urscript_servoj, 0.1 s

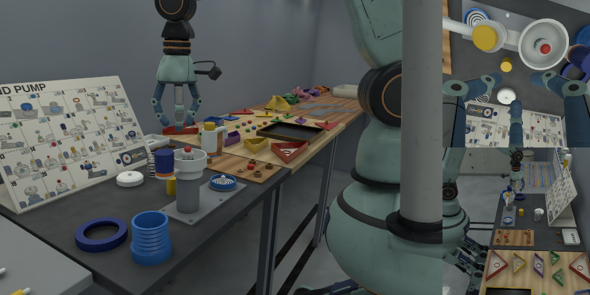R joints -21 9 110 -5 51 -50, 383 151 201, 0 0 -100, 28 96 0, 44, tips 0 -30 147, 26 15 146, -26 15 146. Torso joints 214. Base. Camera -79 701 376, 50 -81 -31, -84 -54 4
servoj([-0.3726, 0.1584, 1.9264, -0.0789, 0.8983, -0.8698])
rq_move(176)
set_thumb([0.000, -0.030, 0.147])
set_index([0.026, 0.015, 0.146])
set_middle([-0.026, 0.015, 0.146])
set_torso([0.214])
set_base([0.000, 0.000, 0.0000])

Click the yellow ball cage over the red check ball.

servoj([-0.3049, 0.2641, 1.8889, -0.0721, 0.8263, -1.2949])
set_middle([-0.025, 0.015, 0.146])
set_base([0.000, 0.000, 0.0001])
